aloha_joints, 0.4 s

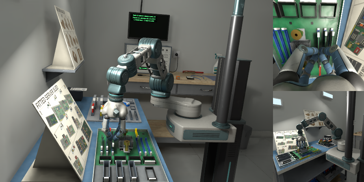R joints 27 -82 36 83 3 60 97, 480 292 58, 3 0 -100, 71 -70 2, 9, tips 0 -13 156, 14 0 157, 0 14 156, -13 0 157. Torso joints 574. Base. Camera 513 1277 486, -12 -97 -22, -99 11 7
[0.471, -1.426, 0.631, 1.446, 0.050, 1.045, 1.690, 0.05, 0.000, -0.013, 0.156, 0.014, 0.000, 0.157, 0.000, 0.014, 0.156, -0.013, 0.000, 0.157, 0.574, 0.000, 0.000, 0.000]

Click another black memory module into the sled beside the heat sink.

[0.469, -1.424, 0.650, 1.451, 0.048, 1.023, 1.692, 0.00, 0.000, -0.002, 0.150, -0.004, 0.000, 0.146, 0.000, -0.003, 0.147, 0.004, 0.000, 0.147, 0.574, 0.000, 0.000, 0.000]
